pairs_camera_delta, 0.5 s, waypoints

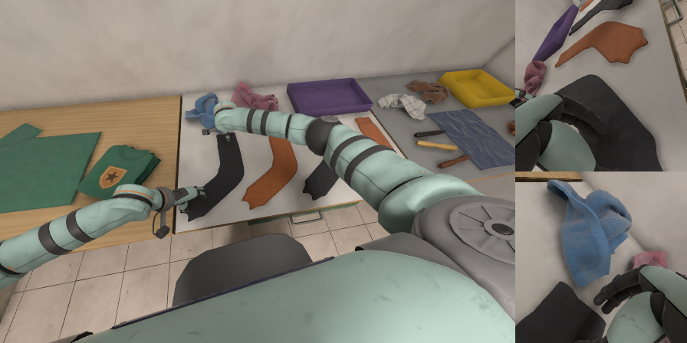R -125 -157 719, -2 50 86, -18 -85 49, 41, tips 12 12 104, 18 67 105, 4 66 105. L -203 106 561, -2 51 86, -68 63 -39, 41, tips 12 -13 104, 18 -67 105, 4 -66 105. Base. Head -15 55. Camera 1396, 2 -50 -86

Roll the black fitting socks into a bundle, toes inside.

R: position x=-1 y=+10 z=+16 grip=+1 thumb thumb_x=+0 thumb_y=+0 thumb_z=+0 index index_x=+0 index_y=+0 index_z=+0 middle middle_x=+0 middle_y=+0 middle_z=+0 | L: position x=-1 y=+11 z=+18 rotation rx=-0.1 ry=+0.2 rz=+0.4 grip=+1 thumb thumb_x=+0 thumb_y=+0 thumb_z=+0 index index_x=+0 index_y=+0 index_z=+0 middle middle_x=+0 middle_y=+0 middle_z=+0 | base forward=+0 left=+0 turn_left=+0.0
